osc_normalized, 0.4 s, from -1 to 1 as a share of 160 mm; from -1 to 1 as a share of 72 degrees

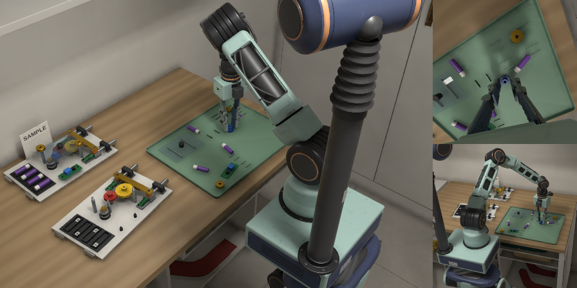R 489 -251 36, 0 0 -100, -28 -96 0, 26. Base. Camera -357 794 1068, 50 -58 -64, -75 -66 0

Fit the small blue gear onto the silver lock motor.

[0.000, 0.000, -0.002, 0.000, 0.000, 0.000, 0.87, 0.000, 0.000, 0.000]
